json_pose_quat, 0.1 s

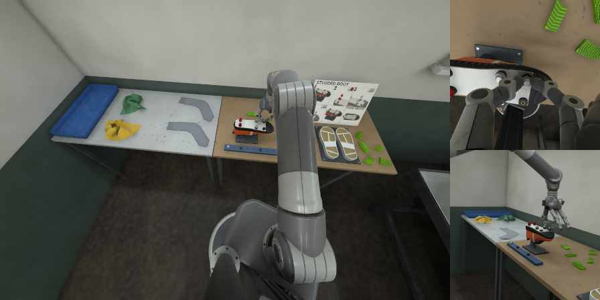R 706 262 180, 0 0 -100, 42 -91 0, 13, tips 0 -15 176, 30 126 155, 0 21 176, -30 126 155. Camera -1 187 934, 44 23 -87, 45 -89 0
{"arm": {"position": [0.706, 0.262, 0.180], "rotation": [0.000, -0.976, -0.216, -0.001], "gripper": 0.013, "thumb": [0.000, -0.015, 0.176], "index": [0.030, 0.126, 0.155], "middle": [0.000, 0.021, 0.176], "ring": [-0.030, 0.126, 0.155]}}

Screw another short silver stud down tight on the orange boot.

{"arm": {"position": [0.707, 0.259, 0.179], "rotation": [0.000, -1.000, 0.022, -0.001], "gripper": 0.000, "thumb": [0.000, -0.006, 0.172], "index": [0.030, 0.127, 0.155], "middle": [0.000, 0.013, 0.174]}}
